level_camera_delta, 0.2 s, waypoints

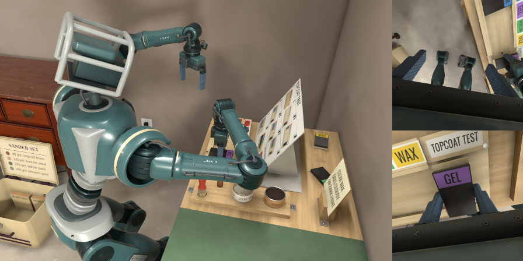R 107 787 1004, 0 100 -1, -23 -1 -97, 55. L -12 582 1221, 0 100 0, 67 0 -74, 110. Base. Camera 845, 0 56 83, 100 -1 0

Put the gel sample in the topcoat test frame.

R502517503504500509490 L500501500 B500500500
